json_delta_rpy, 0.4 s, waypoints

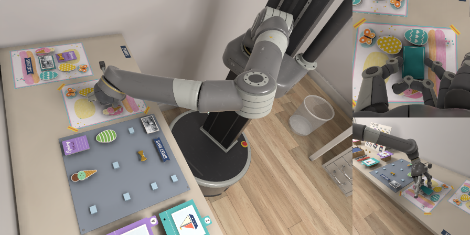R 555 -320 846, -20 -51 -84, -94 34 2, 54, tips 0 -33 175, 30 126 155, 0 44 178, -30 -25 119. Camera 916 242 1631, -52 -31 -80, -69 70 18

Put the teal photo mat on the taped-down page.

{"arm": {"position": {"x": -0.3, "y": 0.6, "z": 0.5}, "rotation": {"roll": 0.0, "pitch": -0.1, "yaw": 0.0}, "grip": 0.39, "thumb": {"thumb_x": 0.0, "thumb_y": 0.0, "thumb_z": 1.0}, "index": {"index_x": 0.0, "index_y": -0.1, "index_z": -0.5}, "middle": {"middle_x": 0.0, "middle_y": 7.0, "middle_z": 0.0}, "ring": {"ring_x": 0.0, "ring_y": 0.1, "ring_z": -0.1}}}
